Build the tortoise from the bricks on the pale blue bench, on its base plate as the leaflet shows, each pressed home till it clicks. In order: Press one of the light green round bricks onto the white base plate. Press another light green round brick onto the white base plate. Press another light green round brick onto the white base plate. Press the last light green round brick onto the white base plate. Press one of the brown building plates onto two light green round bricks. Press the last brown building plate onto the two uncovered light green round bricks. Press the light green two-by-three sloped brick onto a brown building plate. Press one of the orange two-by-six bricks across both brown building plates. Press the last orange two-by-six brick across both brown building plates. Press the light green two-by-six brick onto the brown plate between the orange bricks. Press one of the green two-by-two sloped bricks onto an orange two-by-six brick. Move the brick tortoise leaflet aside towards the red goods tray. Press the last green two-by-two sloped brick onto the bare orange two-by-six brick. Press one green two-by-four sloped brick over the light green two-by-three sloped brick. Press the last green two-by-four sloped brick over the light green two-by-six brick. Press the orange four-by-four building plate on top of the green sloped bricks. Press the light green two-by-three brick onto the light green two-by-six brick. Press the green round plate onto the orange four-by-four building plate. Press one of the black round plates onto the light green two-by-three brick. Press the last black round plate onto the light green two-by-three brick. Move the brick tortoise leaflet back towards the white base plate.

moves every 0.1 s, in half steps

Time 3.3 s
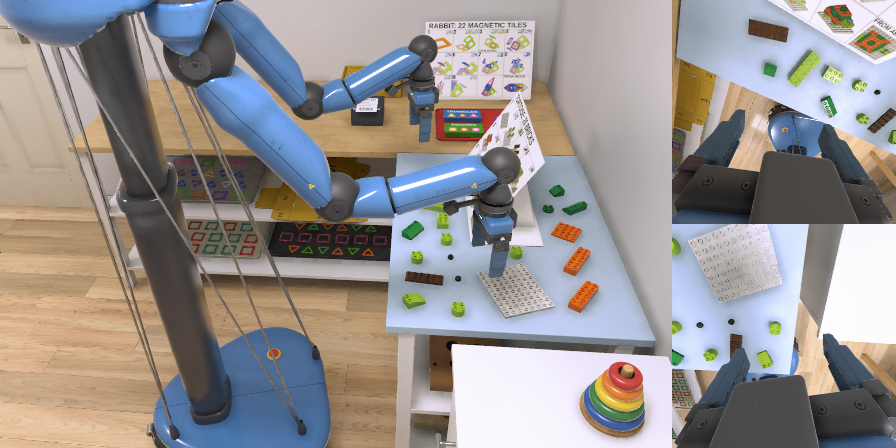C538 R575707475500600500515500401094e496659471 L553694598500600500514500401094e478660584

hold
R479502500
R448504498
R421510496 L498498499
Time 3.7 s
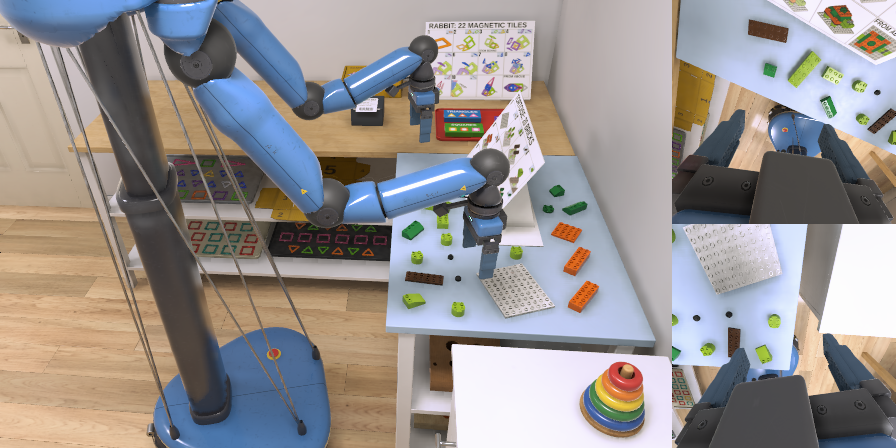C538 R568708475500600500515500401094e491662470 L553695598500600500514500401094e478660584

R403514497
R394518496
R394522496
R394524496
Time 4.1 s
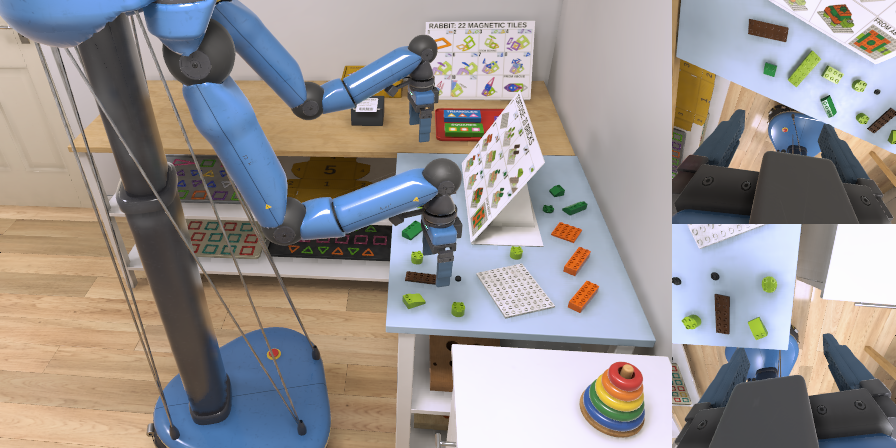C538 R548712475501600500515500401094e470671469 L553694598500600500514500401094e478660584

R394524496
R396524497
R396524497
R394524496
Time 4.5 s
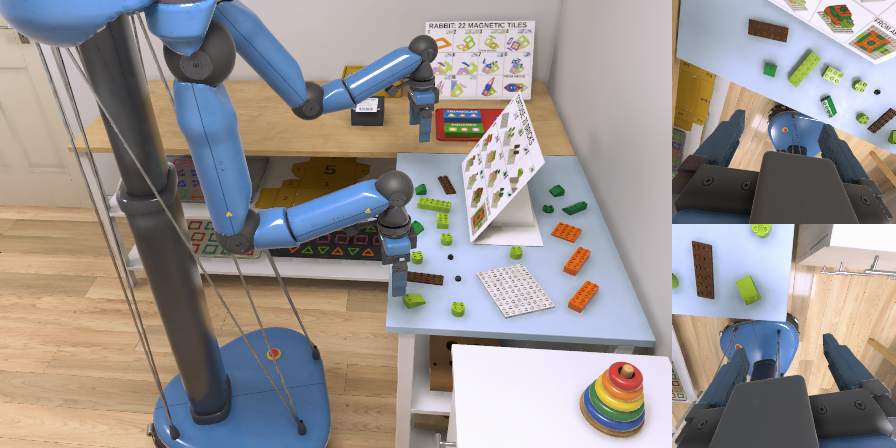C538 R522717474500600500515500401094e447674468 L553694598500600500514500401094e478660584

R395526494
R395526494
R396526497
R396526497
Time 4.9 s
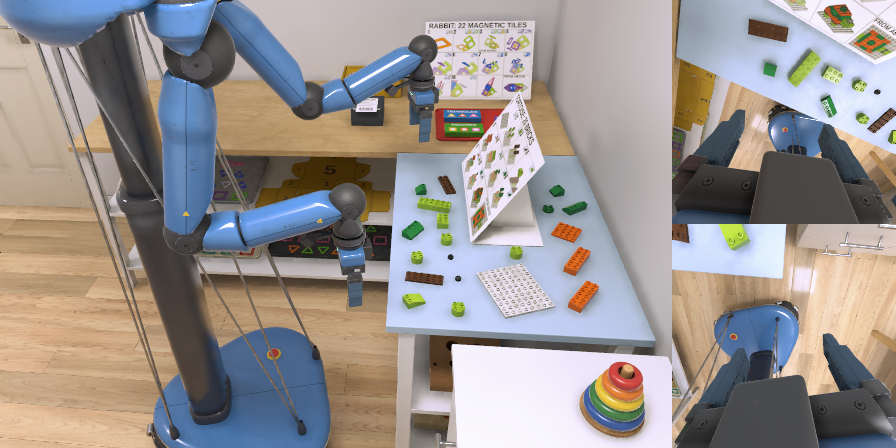C538 R499723473500600500515500401094e423672465 L553694598500600500514500401094e478660584

R396524497
R399524495
R403524497
R415520496
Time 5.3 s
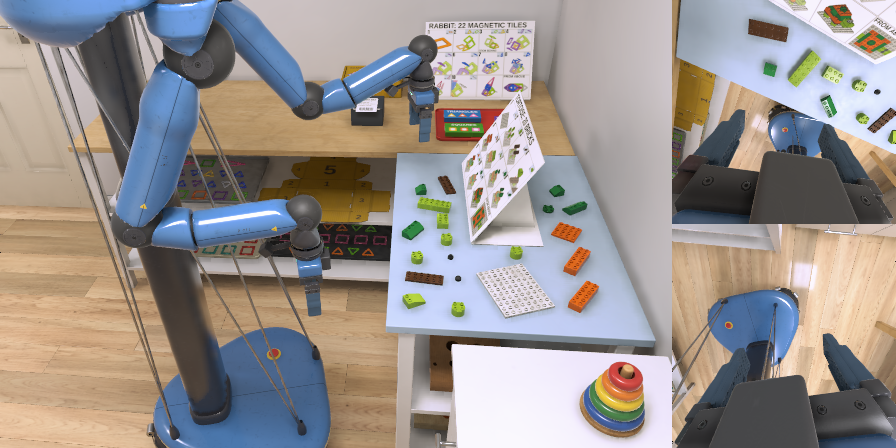C538 R477728472500600500515500401094e401663461 L553694598500600500514500401094e478660584

R432516497
R459510498
R484504499
hold
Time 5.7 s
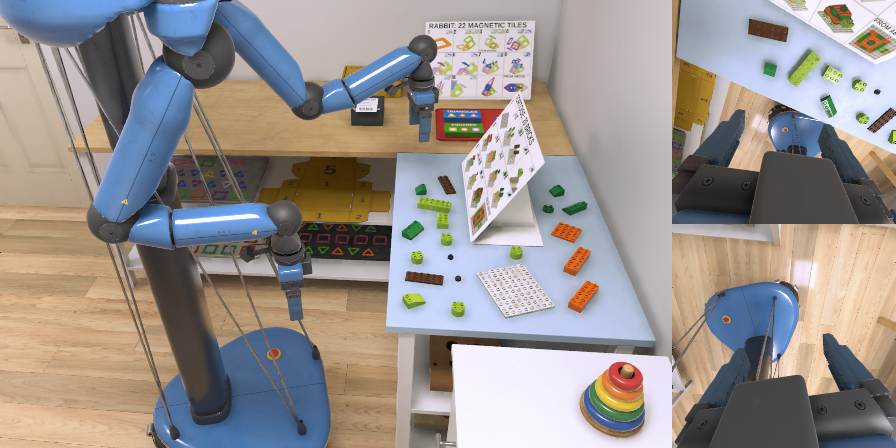C538 R469730472500600500515500401094e392657458 L553694598500600500514500401094e478660584

hold
hold
B500500498
B501502491
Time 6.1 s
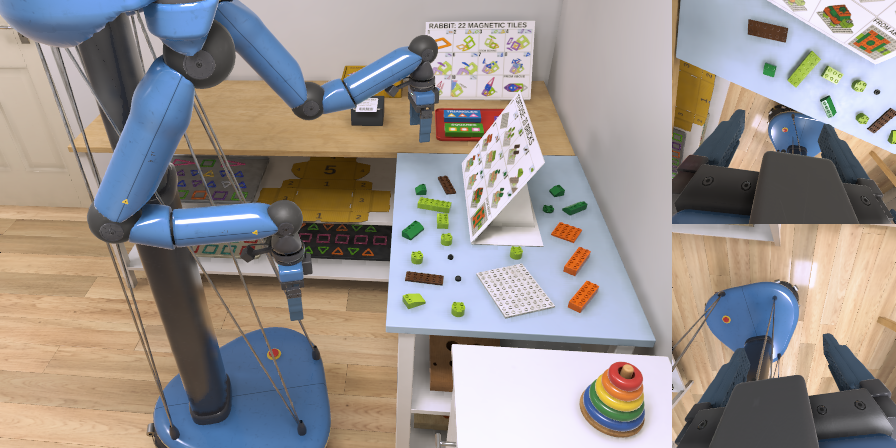C538 R470730472500600500514500401094e392657458 L553694598500600500514500401094e478660584

B503504482
B504506473
B505507465
B506508457
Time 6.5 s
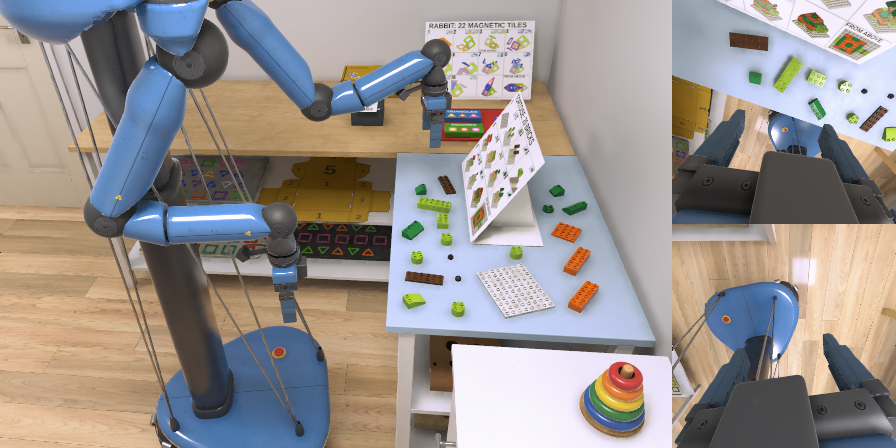C538 R466730470500600500505500400094e389657463 L562694588500600500505500400094e484660581

B507510450
B508511443
B509512437
B510513432
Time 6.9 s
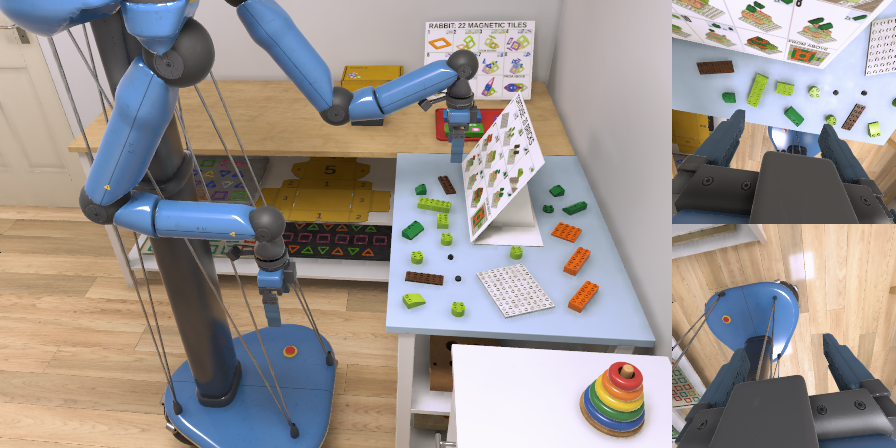C538 R460730467500600500487500401094e383657474 L575694566500600500487500401094e497660574

B511514427
B511515423
B511515421
R500500500 B512515420
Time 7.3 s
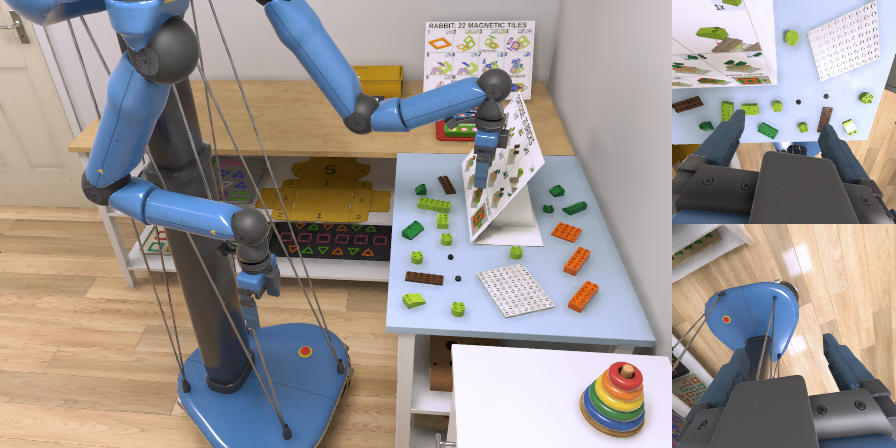C538 R451730466500600500464500407094e378657490 L586694535500600500464500407094e512660561

B512515419
B512515419
B511515420
B511515423
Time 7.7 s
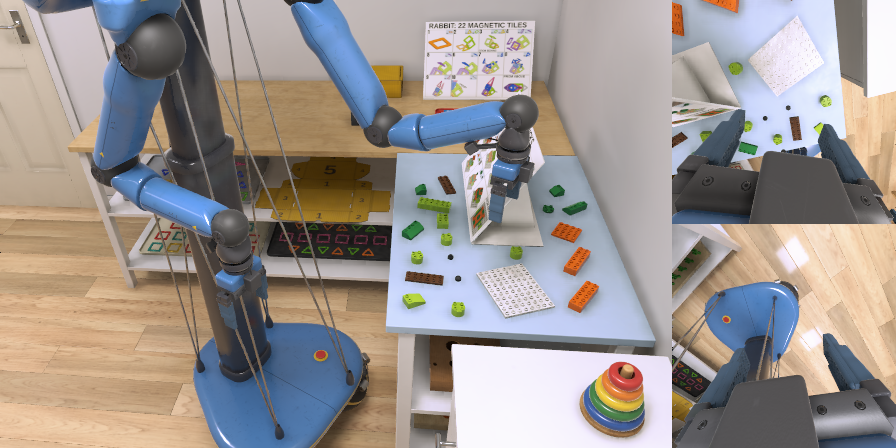C538 R442730466500600500442500418094e376657508 L589694500500600500442500419094e524660543

B510514427
B510513431
B509512436
B508512442
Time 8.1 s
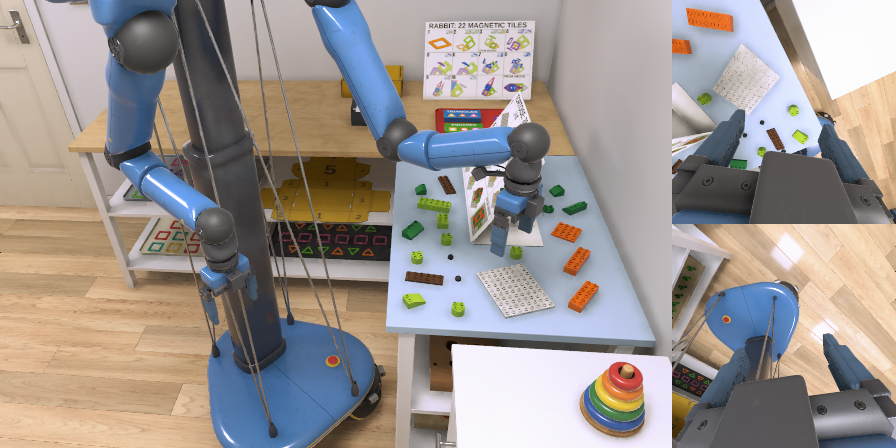C538 R435730469500600500427500432094e379657523 L586694471500600500426500432094e531660526

B507510448
B507509456
B505507464
B504506472
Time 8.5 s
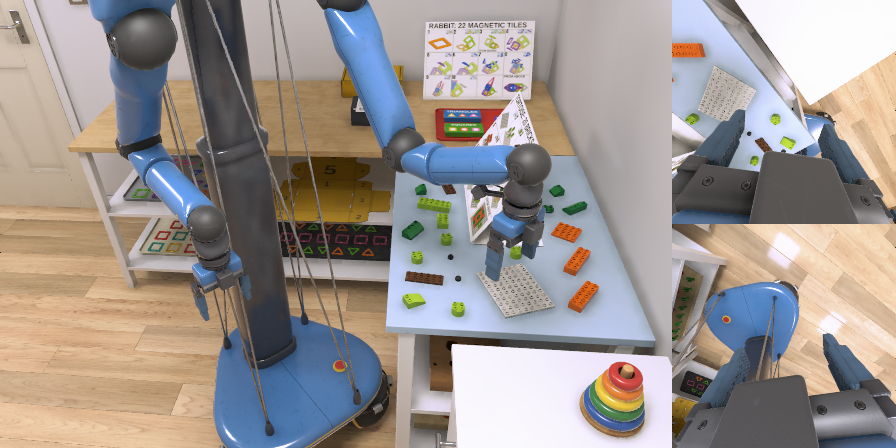C538 R431730470500600500419500441094e382657532 L581694455500600500419500441094e534660515

B502504480
B501502489
hold
hold
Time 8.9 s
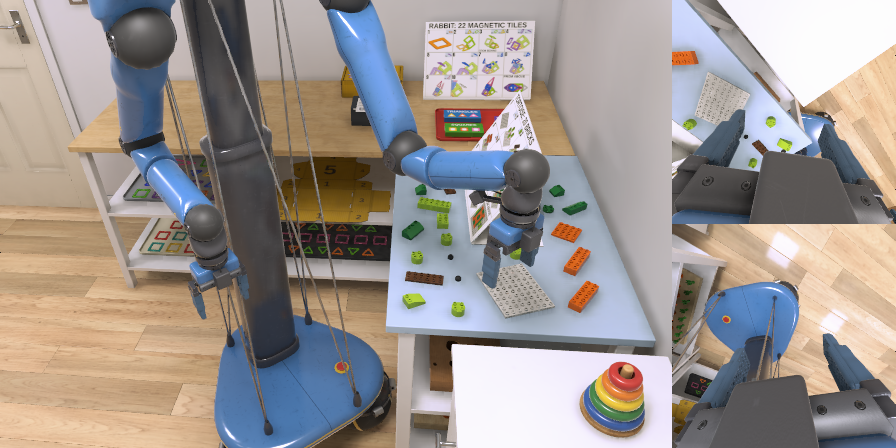C538 R429730471500600500417500444094e383657535 L579694450500600500417500445094e534660512

hold
hold
hold
L502516527500488500460
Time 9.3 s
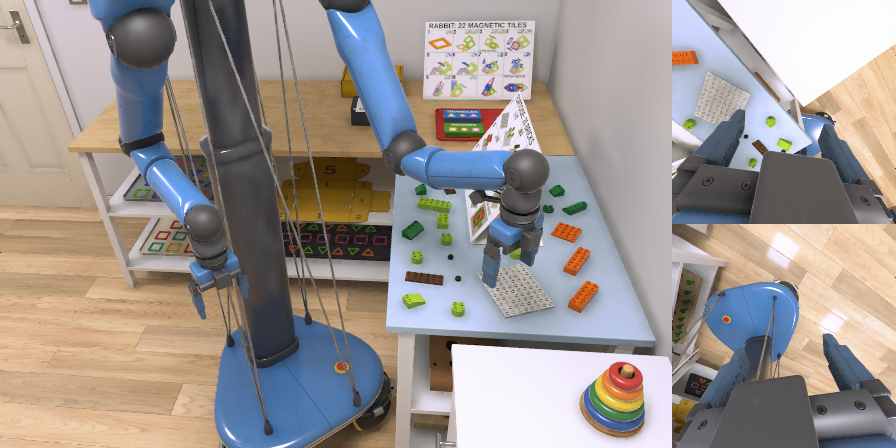C538 R429730471500600500417500444094e383657535 L579695451500600500417500444094e534660512

L503534552499476501460
L504546572497468500460
L506550579497464500500
L506552582497462500464
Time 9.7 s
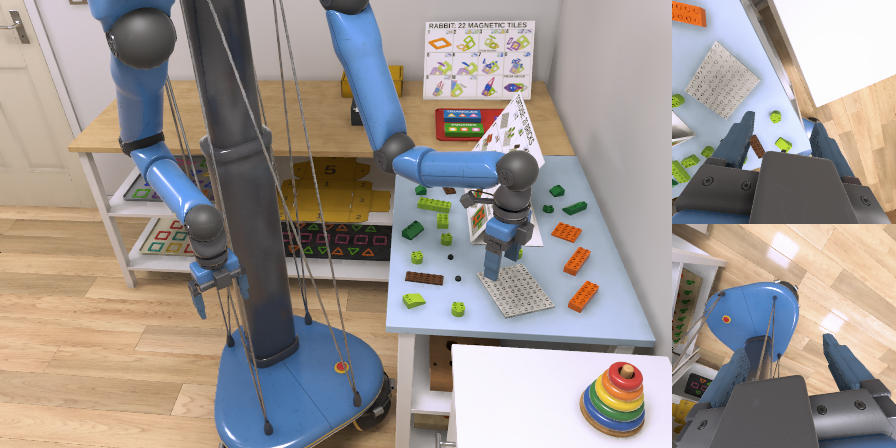C538 R429730471500600500417500444094e383657535 L580704465500600498431499427071e529666523

L506552582497462500500
L503552582499464501500
L500550582500464503500
L497544579501462501500
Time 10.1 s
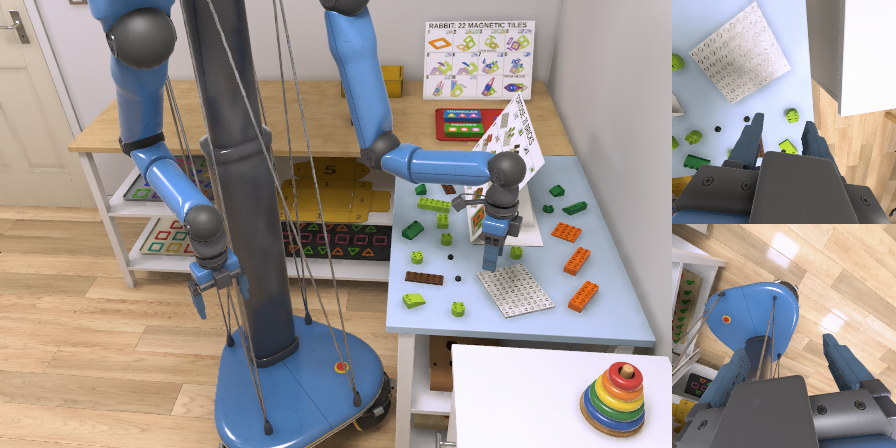C538 R429730471500600500417500444094e383657535 L581716485499600497458497409050e522671536

L493538578503462503500
L487534578503464506500
L484532578503464508500
L482530576503464508500
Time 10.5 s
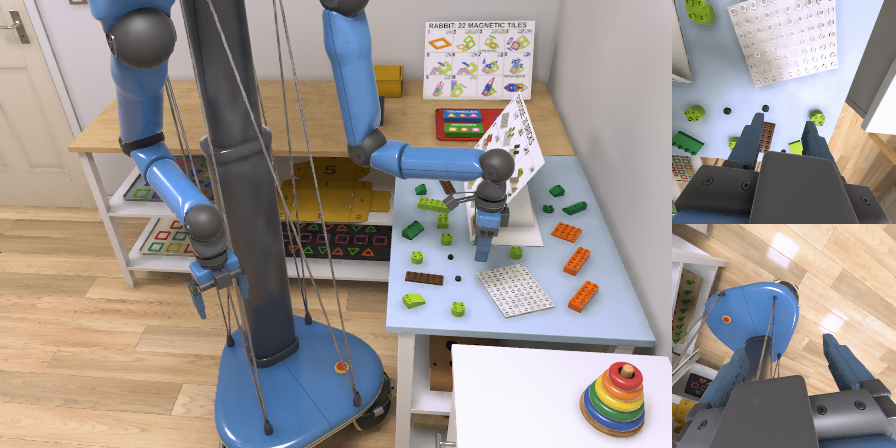C538 R429730471500600500417500444094e383657535 L578724502495600498485497401050e515674545

L482528576503464508500
L482526576502464510500
L480526574502464510500
L479526573502464510500
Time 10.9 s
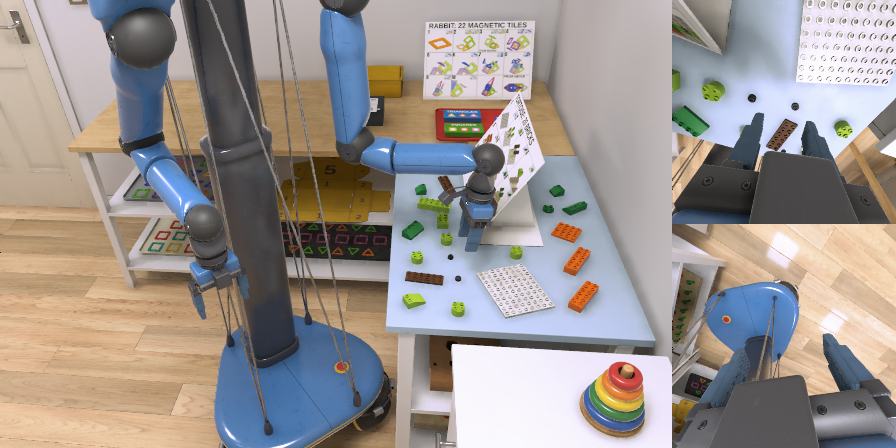C538 R429730471500600500417500444094e383657535 L574730519488599496513498401050e507674550

L480528574500464511500
L480526574499464510500
L480526574499464510500
L481526573499464510500
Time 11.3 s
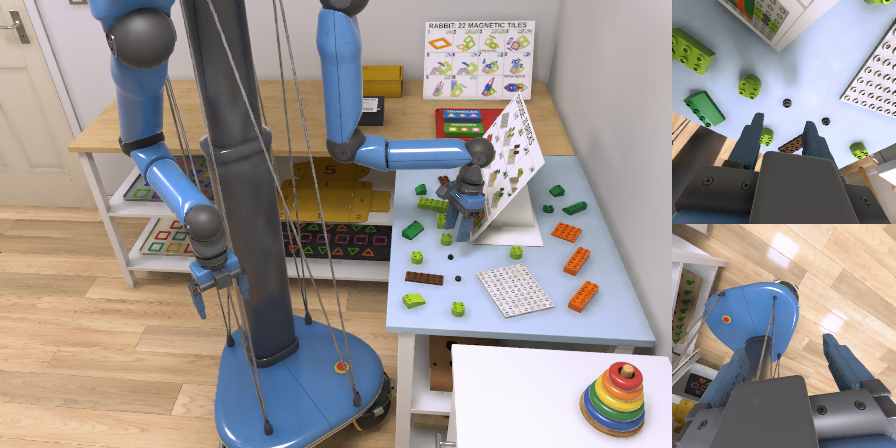C538 R429730471500600500417500444094e383657535 L570736535482598491540499408050e502674552

L481526570497466509500
L484524564499470507500
L486520553499474507500
L493510529499486504500
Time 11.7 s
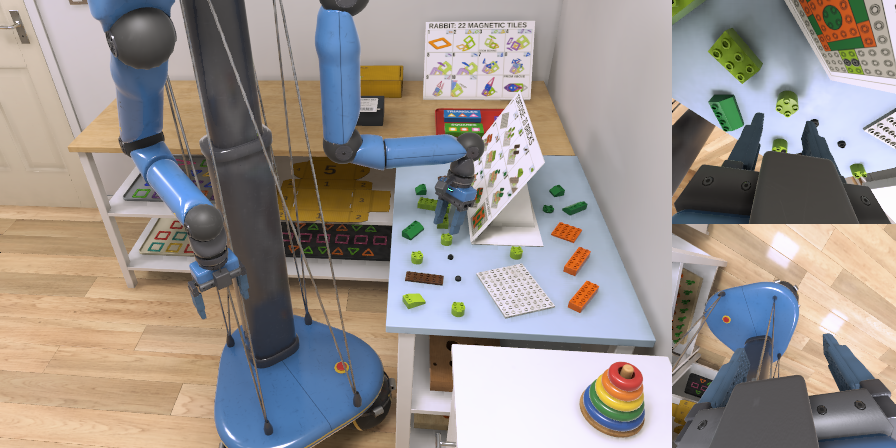C538 R429730471500600500417500444094e383657535 L566741548479596484559500419050e500674551

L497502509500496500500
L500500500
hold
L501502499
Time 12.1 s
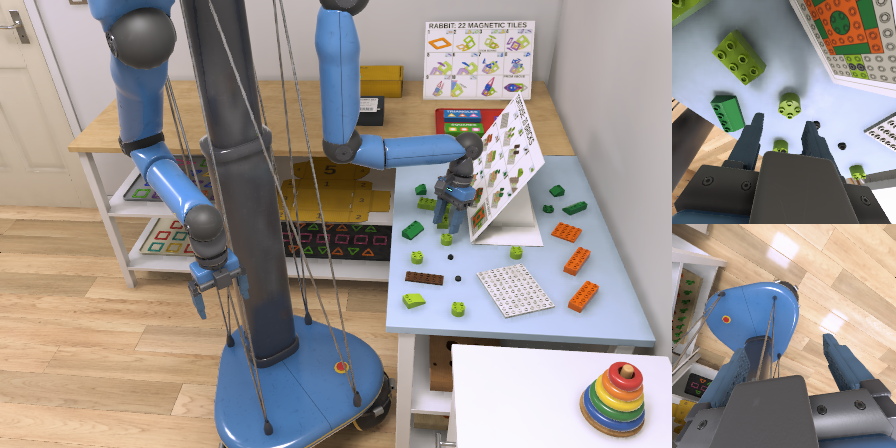C538 R429730471500600500417500444094e383657535 L566741548479597484559500420050e499674551

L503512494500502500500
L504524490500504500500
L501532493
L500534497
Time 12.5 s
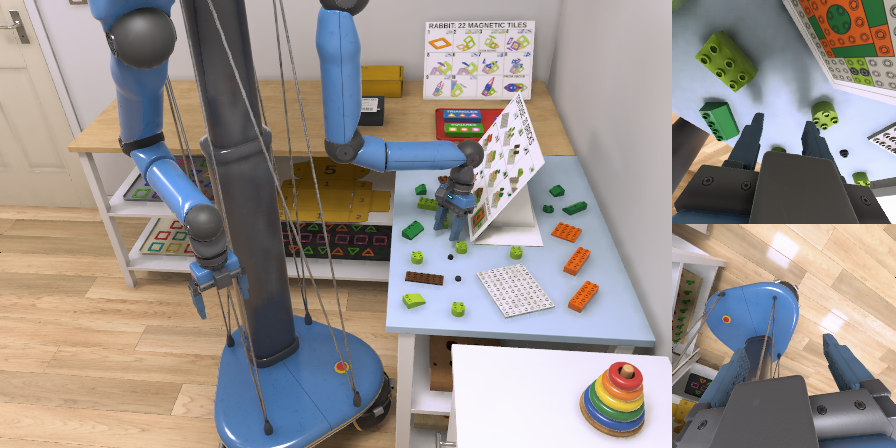C538 R429730471500600500417500444094e383657535 L567746547479597485558500418050e501674551

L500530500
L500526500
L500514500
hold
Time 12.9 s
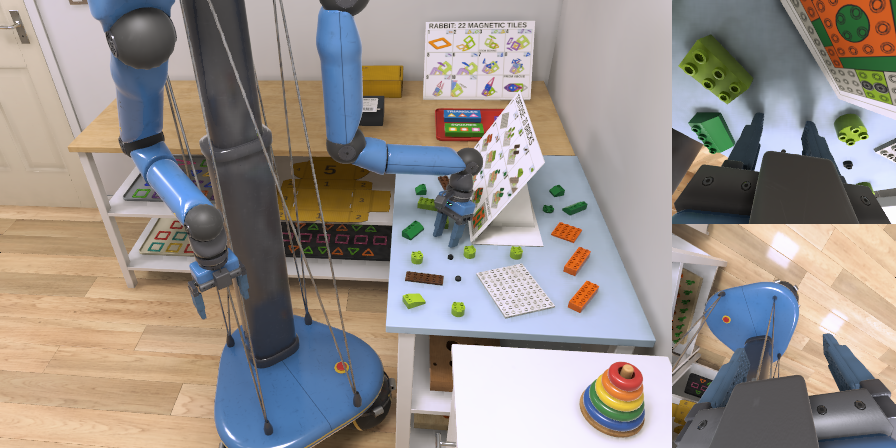C538 R429730471500600500417500444094e383657535 L567751547479597485558500418050e502674551

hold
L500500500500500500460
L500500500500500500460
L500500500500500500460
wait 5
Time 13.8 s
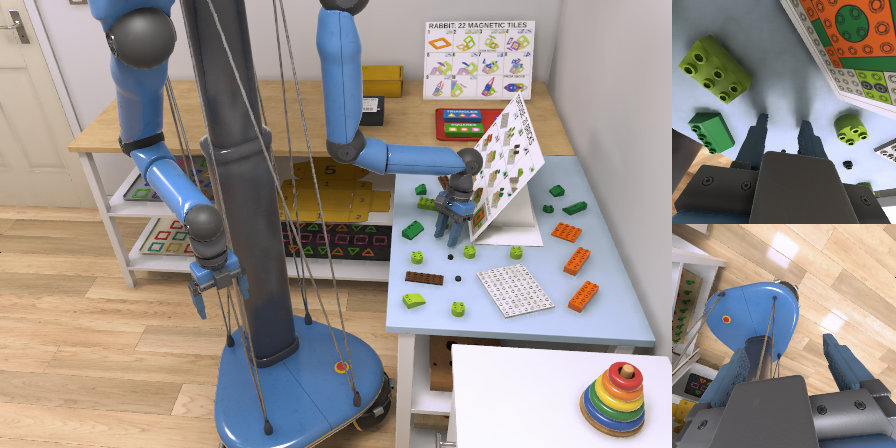C538 R429730471500600500417500444094e383657535 L567751547479597485558500418032e502674551

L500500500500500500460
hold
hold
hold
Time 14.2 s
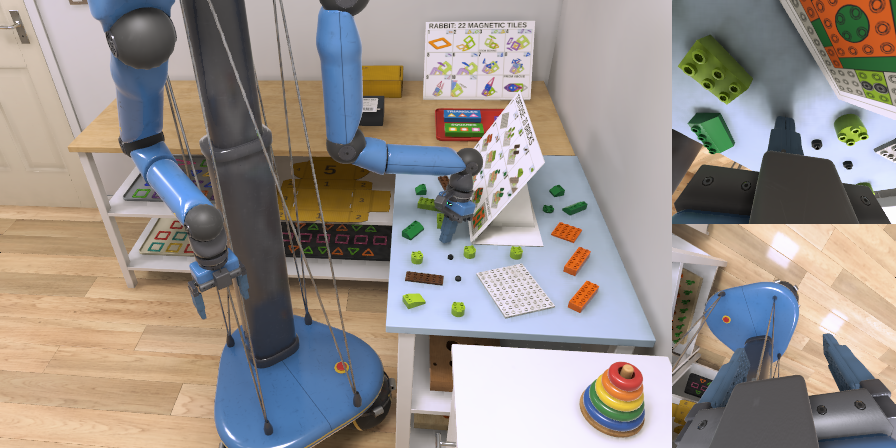C538 R429730471500600500417500444094e383657535 L567751547479597485558500418000e502674551

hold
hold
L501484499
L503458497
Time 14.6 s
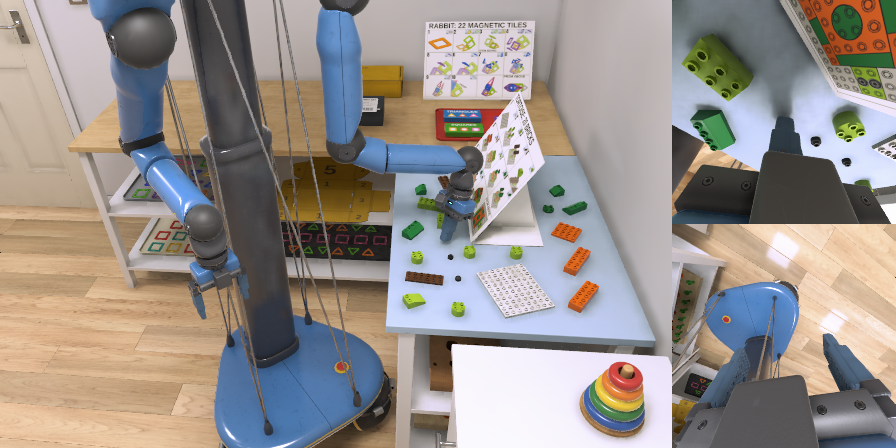C538 R429730471500600500417500444094e383657535 L567748546479597485558500418000e501674551

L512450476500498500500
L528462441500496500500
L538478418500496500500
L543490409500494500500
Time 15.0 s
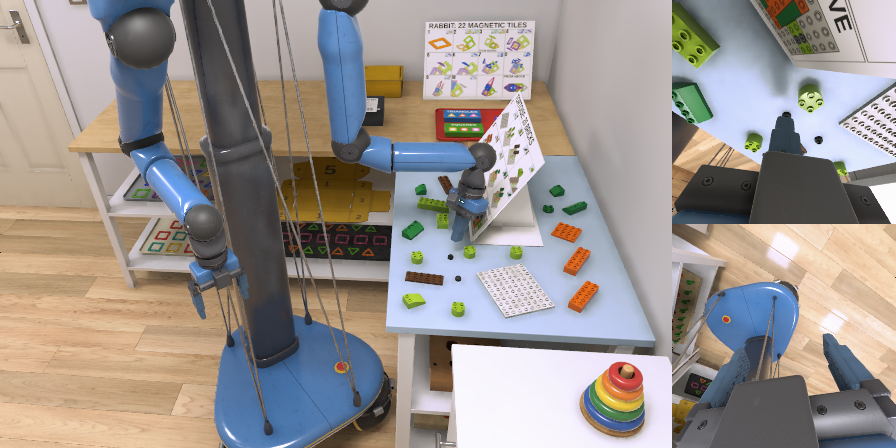C538 R429730471500600500417500444094e383657535 L573741533480597485560500420000e505674551

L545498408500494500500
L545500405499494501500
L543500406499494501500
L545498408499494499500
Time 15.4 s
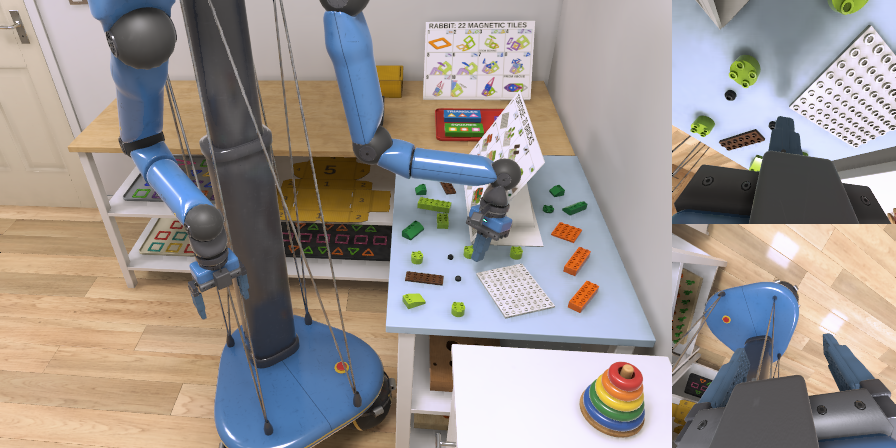C538 R429730471500600500417500444094e383657535 L583741512480597484564501423000e518673547

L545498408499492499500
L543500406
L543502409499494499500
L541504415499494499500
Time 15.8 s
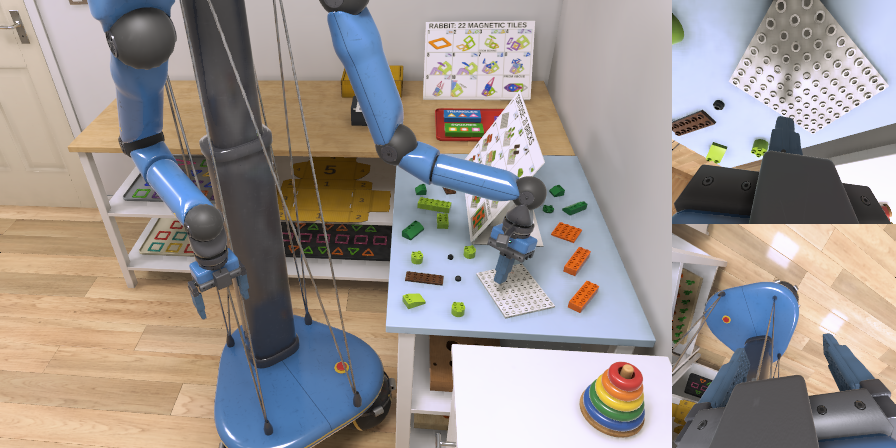C538 R429730471500600500417500444094e383657535 L592742492481597483567500426000e531669538

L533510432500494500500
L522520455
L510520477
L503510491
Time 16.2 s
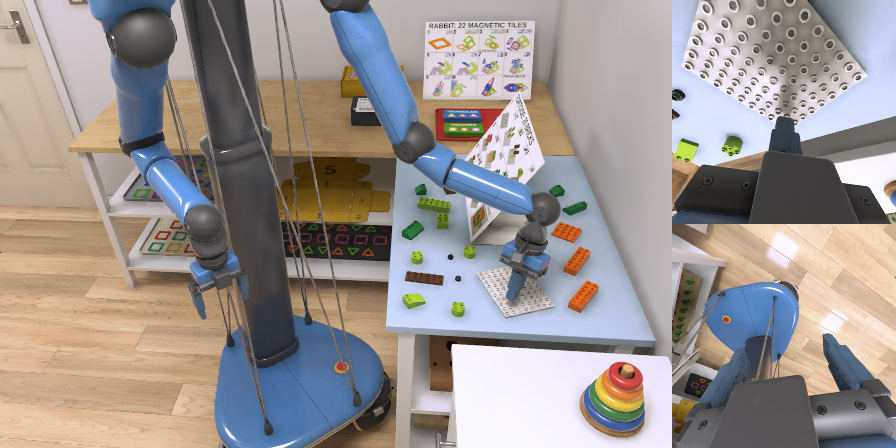C538 R429730471500600500417500444094e383657535 L596745483481597483569501427000e540665531

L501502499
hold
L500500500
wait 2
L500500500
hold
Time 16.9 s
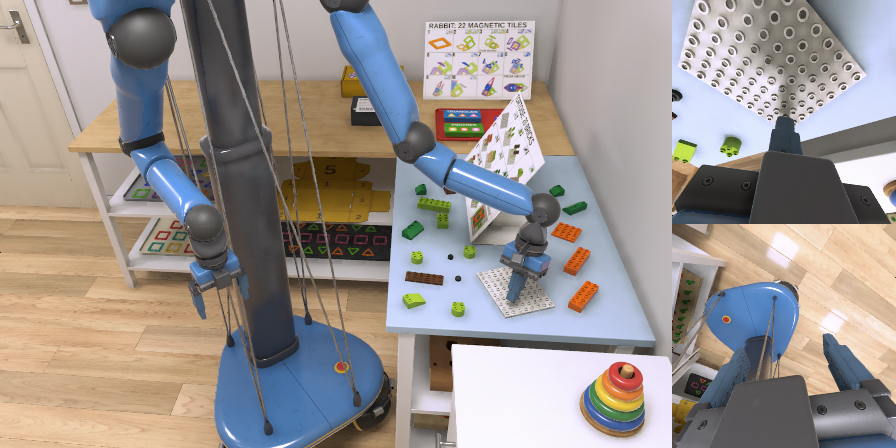C538 R429730471500600500417500444094e383657535 L596746483481597483569500427000e541664531

L500494500500500500539
L500486500
L500480500500500500540
L500478500500500500540
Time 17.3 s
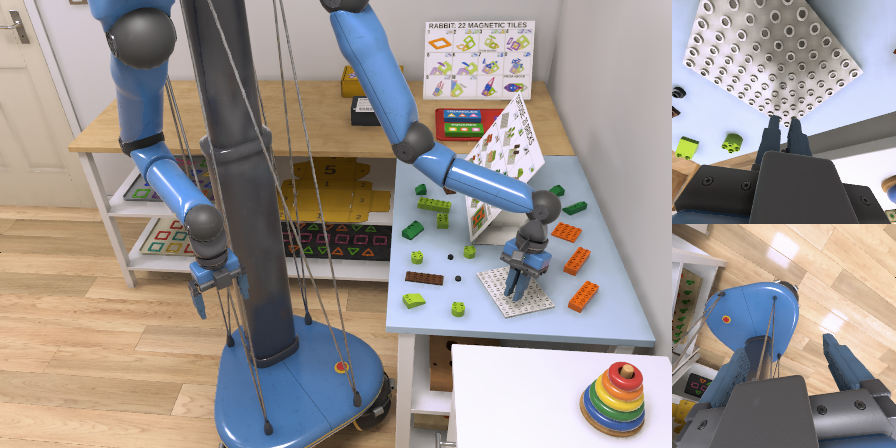C538 R429730471500600500417500444094e383657535 L596743483481597483569500427020e540665531

L500484500500500500529
L500492500
L499496501
hold
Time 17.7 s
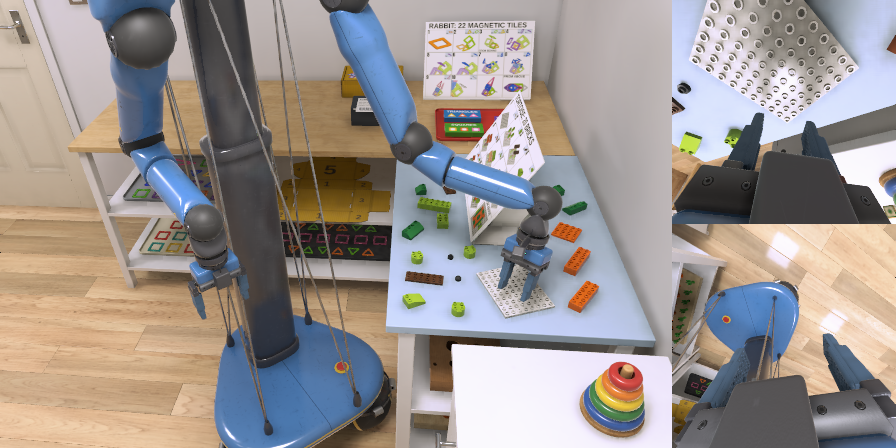C538 R429730471500600500417500444094e383657535 L596741483481597483569500427049e539665532

hold
hold
L493478496510500490500
L486456492518502481500
L480446489522504477500
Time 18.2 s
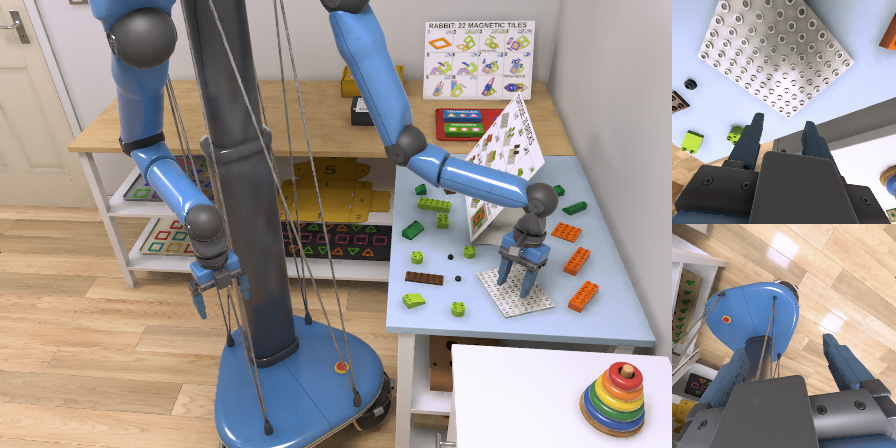C538 R429730471500600500417500444094e383657535 L595737483486598487569500427049e535667532

L478444491523504475500
L480444489525504474500
L481446491523504475500
L481446491523504475500
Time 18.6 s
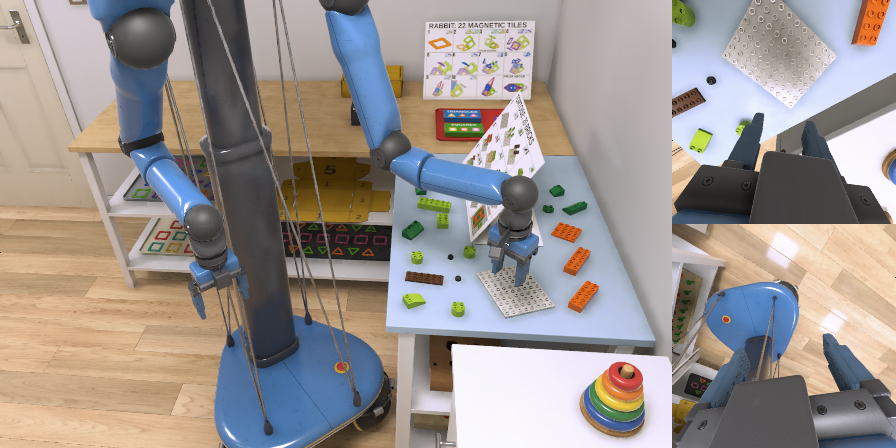C538 R429730471500600500417500444094e383657535 L591725481506600505566500425049e527669531

L481444491522502474500
L481442488522502474500
L480442489523504475500
L481446491522504477500
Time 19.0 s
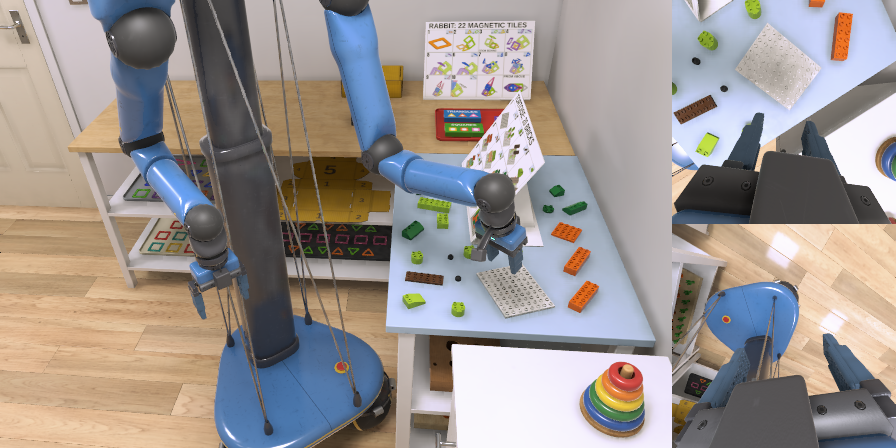C538 R429730471500600500417500444094e383657535 L586711478528593523564499423049e522670528

L484454491518502478500
L491472495
L499492499503500497500
hold
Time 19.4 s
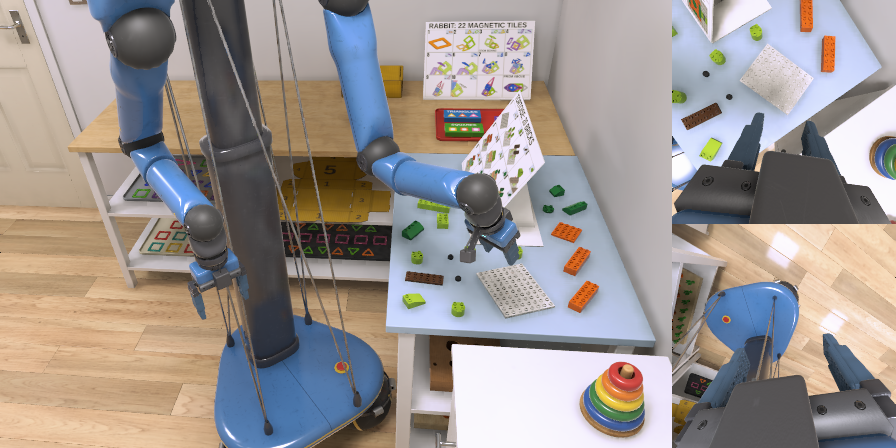C538 R429730471500600500417500444094e383657535 L584705477537588529563499423049e520669526

L500500500
L499502504
L498516523497494506500
L497532547493488510500
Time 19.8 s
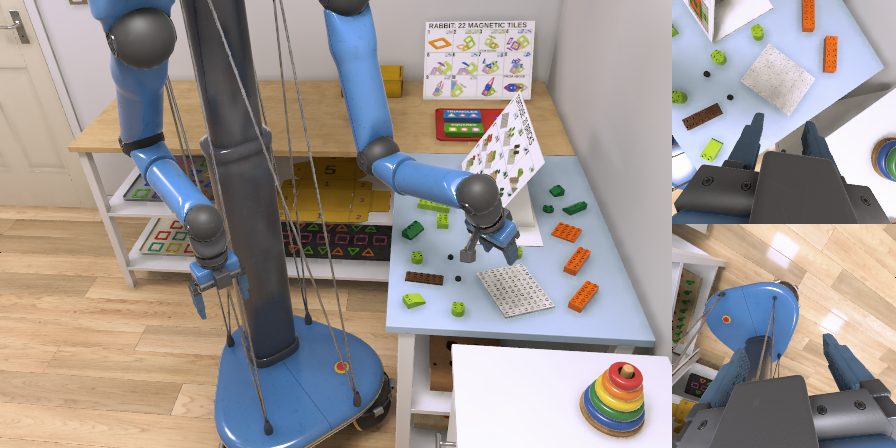C538 R429730471500600500417500444094e383657535 L584706479535589530565500424049e520670527

L495544570489482512500
L496550581485480513500
L496554586484478515500
L496556586484478515500
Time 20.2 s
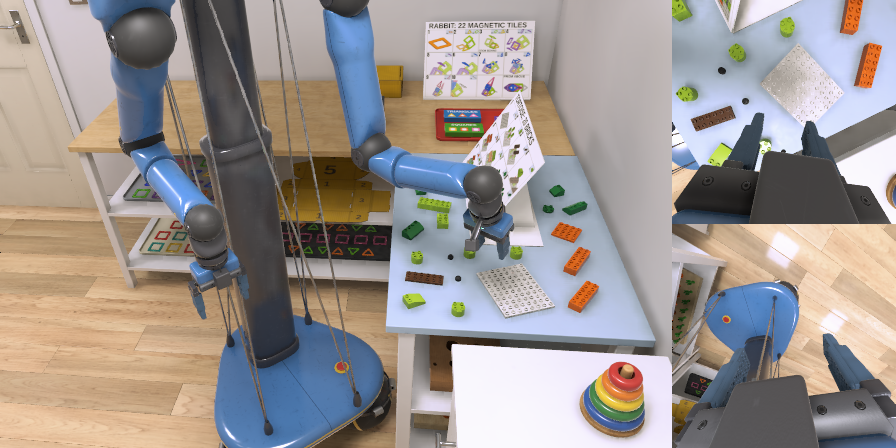C538 R429730471500600500417500444094e383657535 L583717496522595524575500434049e516673539

L496556584483478512500
L494554582483478512500
L494554582483478512500
L496554584482478511500
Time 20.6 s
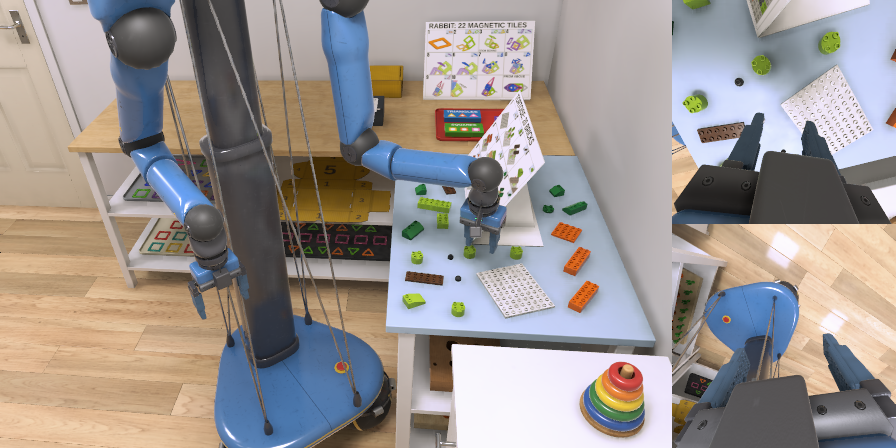C538 R429730471500600500417500444094e383657535 L582729514509599514585500448049e509674548

L497552579482478508500
L497546574485480508500
L496538560486484506500
L497530544489488503500
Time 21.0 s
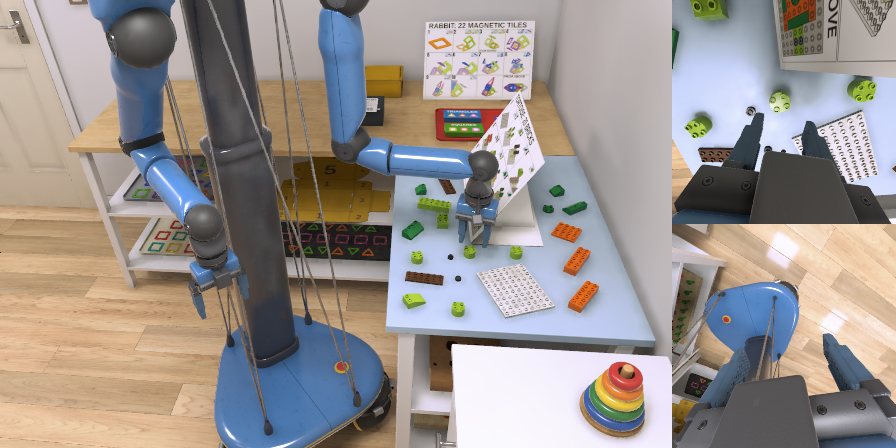C538 R429730471500600500417500444094e383657535 L581740530501600502592500461049e504674551

L499516524496494502500
hold
L501500501500500500500
hold
